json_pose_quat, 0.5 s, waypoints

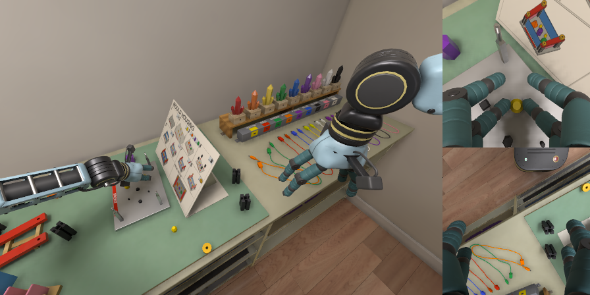R 358 -201 301, 0 0 -100, 0 100 0, 112, tips 19 -66 131, 19 66 131, -19 66 131, -19 -66 131. L 577 310 69, 63 -10 -77, -16 -99 0, 24, tips 19 20 131, 19 -20 131, -19 -14 132, -19 15 133. Base. Head 0 43. Camera 137 1 612, 73 1 -68, 1 -100 0
{"right": {"position": [0.358, -0.201, 0.301], "rotation": [0.001, 0.000, -1.000, 0.000], "gripper": 0.112, "thumb": [0.019, -0.066, 0.131], "index": [0.019, 0.066, 0.131], "middle": [-0.019, 0.066, 0.131], "ring": [-0.019, -0.066, 0.131]}, "left": {"position": [0.577, 0.310, 0.069], "rotation": [0.025, 0.938, -0.076, 0.338], "gripper": 0.024, "thumb": [0.019, 0.020, 0.131], "index": [0.019, -0.020, 0.131], "middle": [-0.019, -0.014, 0.132], "ring": [-0.019, 0.015, 0.133]}, "base": [0.000, 0.000, 0.000], "head": [0.007, 0.746]}

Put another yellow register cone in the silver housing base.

{"left": {"position": [0.578, 0.312, 0.064], "rotation": [0.033, 0.936, -0.073, 0.343], "gripper": 0.025, "index": [0.019, -0.021, 0.131], "middle": [-0.019, -0.006, 0.129], "ring": [-0.019, 0.007, 0.130]}}
